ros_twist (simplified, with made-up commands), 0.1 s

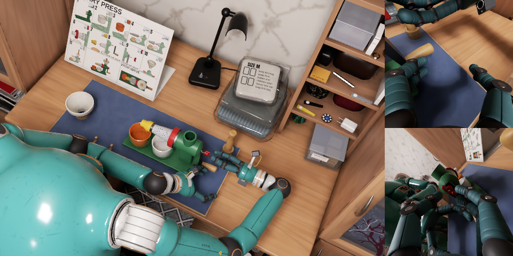R 461 -288 135, 0 100 0, 69 1 -72, 24, tips 0 -21 145, 12 20 147, -12 20 147. L 402 -298 46, 61 -54 -57, -66 -75 0, 80, tips 0 49 145, 12 -48 147, -12 -48 147. Base. Camera -270 -451 1442, 51 18 -84, 45 -89 8

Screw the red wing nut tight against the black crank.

right_twist: {linear: {x: 0.001, y: 0.008, z: -0.001}, angular: {x: -0.01, y: -2.02, z: 0.00}}
right_gripper: {position: 0.024}
right_thumb: {thumb_x: 0.000, thumb_y: 0.000, thumb_z: 0.000}
right_index: {index_x: 0.000, index_y: 0.000, index_z: 0.000}
right_middle: {middle_x: 0.000, middle_y: 0.000, middle_z: 0.000}
left_twist: {linear: {x: 0.000, y: 0.000, z: 0.000}, angular: {x: 0.00, y: 0.00, z: 0.00}}
left_gripper: {position: 0.080}
left_thumb: {thumb_x: 0.000, thumb_y: 0.000, thumb_z: 0.000}
left_index: {index_x: 0.000, index_y: 0.000, index_z: 0.000}
left_middle: {middle_x: 0.000, middle_y: 0.000, middle_z: 0.000}
cmd_vel: {linear: {x: 0.000, y: 0.000}, angular: {z: 0.00}}
